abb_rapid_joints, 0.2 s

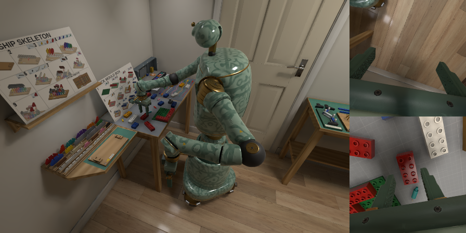R joints 63 5 -60 76 91 -126 -150, 519 -21 50, 0 0 -100, 94 -33 0, 46. L joints -62 54 56 135 101 -102 44, 215 470 84, 0 0 -100, 0 100 0, 110. Torso joints 280. Base. Camera 121 941 792, 14 -78 -61, -98 -18 0
T_ROB_R: MoveAbsJ [62.7,5.5,-59.8,76.0,91.5,-126.4,-150.4], vmax, fine, tool0;
T_ROB_R: g_MoveTo 45.9;
T_ROB_L: MoveAbsJ [-61.8,54.1,55.6,134.6,100.5,-101.5,44.5], vmax, fine, tool0;
T_ROB_L: g_MoveTo 110.0;
Set_torso [280.2];
Set_base [0.0,0.0,0.0];

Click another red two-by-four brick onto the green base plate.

T_ROB_R: MoveAbsJ [61.8,4.9,-59.9,74.5,89.0,-124.2,-152.5], vmax, fine, tool0;
Set_base [0.2,0.0,0.0];
